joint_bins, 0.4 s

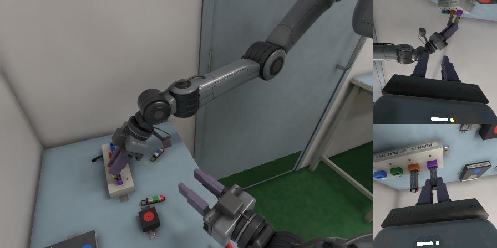R joints 40 -4 -5 46 9 -50 1, 764 -199 95, 60 -3 -80, 5 100 0, 16. L joints 39 16 -43 50 -41 36 23, 627 -11 173, 32 -95 1, 94 32 -12, 36. Torso joints 528. Base. Camera 767 233 547, -36 -71 -61, -90 44 2

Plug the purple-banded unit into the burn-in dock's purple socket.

130 128 127 135 129 120 127 0 129 127 127 126 128 129 128 98 128 128 128 128
